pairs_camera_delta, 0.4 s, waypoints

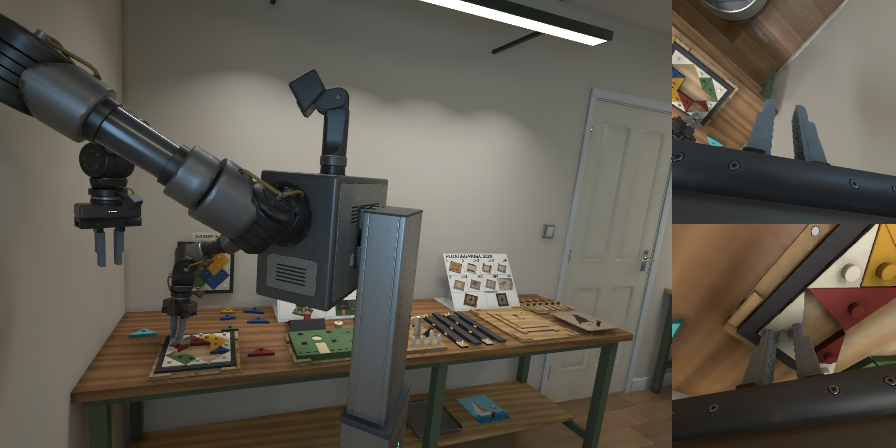R -558 387 1210, -11 99 1, 96 11 -24, 19. L -483 76 738, -7 99 14, -66 6 -75, 19. Base. Camera 1434, 8 -99 -14

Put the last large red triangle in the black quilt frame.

R: position x=+10 y=-18 z=-3 rotation rx=+0.4 ry=-0.4 rz=-0.2 | L: position x=+0 y=+0 z=+0 | base forward=+0 left=+0 turn_left=+0.0
